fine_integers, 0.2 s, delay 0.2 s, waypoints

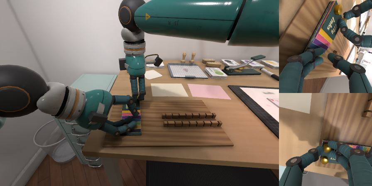R 527 6 45, 0 0 -100, -97 -23 0, 7, tips 0 -12 145, 12 14 146, -12 12 146. L 424 16 43, 39 -66 -64, 42 -50 76, 8, tips 0 13 145, 12 -12 147, -12 -12 147. Base. Head -1 35. Camera 195 -2 286, 82 -1 -57, -2 -100 0
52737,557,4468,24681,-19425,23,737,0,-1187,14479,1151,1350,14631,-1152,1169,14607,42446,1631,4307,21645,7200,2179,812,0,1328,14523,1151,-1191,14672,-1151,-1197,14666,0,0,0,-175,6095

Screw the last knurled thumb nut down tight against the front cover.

52670,356,4539,12721,-28715,22,0,0,-309,14069,1152,758,14365,-1152,520,14333,42450,1686,4016,21667,7191,2171,1108,0,1339,14501,1151,-1788,14791,-1151,-1261,14632,-60,-41,1,-269,5989
